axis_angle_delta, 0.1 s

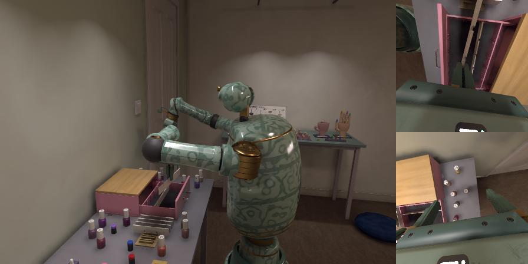R 558 -317 267, 38 4 -92, 9 -100 -1, 110. L 433 -16 155, 0 1 -100, 99 -11 -1, 3. Base. Camera 97 1113 661, 17 -96 -23, -98 -18 1

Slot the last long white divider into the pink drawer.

right position: 0.0 0.0 0.0
left position: -0.1 -1.8 -2.1; rotation: -0.09 0.00 1.00 5.5; gripper: 0.0
base: 0.0 0.0 0.0
